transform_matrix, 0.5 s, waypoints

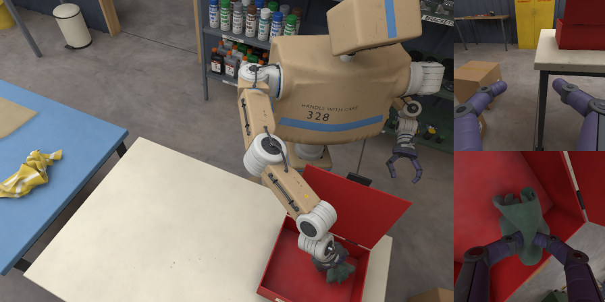R 514 -50 113, -1 48 -88, -32 83 46, 3, tips 0 -11 143, 0 8 143. L 200 311 74, 93 -33 -17, -33 -94 1, 58, tips 0 38 146, 0 -37 147. Base. Camera 754 -397 1025, -59 3 -80, 4 100 1
right matrix: -0.947 -0.322 -0.012 0.514 -0.287 0.827 0.484 -0.050 -0.145 0.461 -0.875 0.113; gripper: 0.003; thumb: 0.000 -0.011 0.143; index: 0.000 0.008 0.143
left matrix: 0.164 -0.333 0.928 0.200 -0.044 -0.943 -0.331 0.311 0.985 0.013 -0.169 0.074; gripper: 0.058; thumb: 0.000 0.038 0.146; index: 0.000 -0.037 0.147
base: 0.000 0.000 0.000

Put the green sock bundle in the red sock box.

right matrix: -0.947 -0.322 -0.010 0.525 -0.287 0.826 0.485 -0.081 -0.148 0.462 -0.874 0.048; gripper: 0.000; thumb: 0.000 0.014 0.129; index: 0.000 -0.026 0.119
left matrix: 0.163 -0.333 0.929 0.200 -0.045 -0.943 -0.330 0.311 0.986 0.012 -0.169 0.074; thumb: 0.000 0.039 0.146; index: 0.000 -0.037 0.146
